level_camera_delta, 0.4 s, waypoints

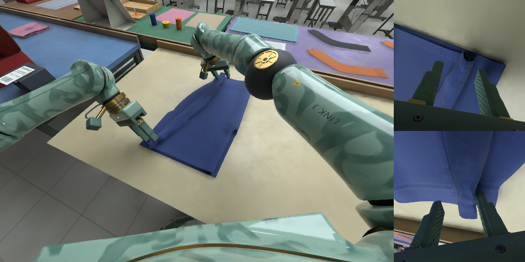R 121 378 550, 47 84 27, -86 36 37, 43. L -157 376 217, 48 82 -32, -75 57 32, 44. Base. Head -6 57. Camera 419, 0 84 54, 100 0 0

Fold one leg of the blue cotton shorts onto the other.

R486460490501500505508 L477462512502499503508 B500500500
